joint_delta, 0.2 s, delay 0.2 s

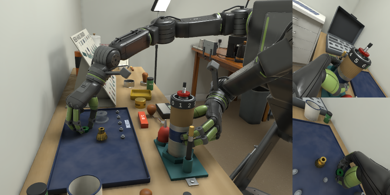R joints 83 27 -100 50 89 -39 8, 696 -206 23, 0 0 -100, 95 31 0, 19, tips 15 30 124, 24 63 125, 6 65 125, -10 43 56, -22 42 51. L joints 90 -1 -127 102 31 -109 -144, 520 25 73, 90 -23 -38, -24 -97 0, 47, tips 15 -16 124, 23 -78 125, 7 -78 125, -10 -42 56, -22 -42 51. Torso joints 368. Base. Camera 859 405 350, -49 -80 -35, -86 51 3

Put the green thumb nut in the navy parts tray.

R498499500501497502503485t500511497i499495499m500494498r500500500l500500500 L498499499500500501500485t500469492i498517496m499517496r500500500l501501501 B500500500
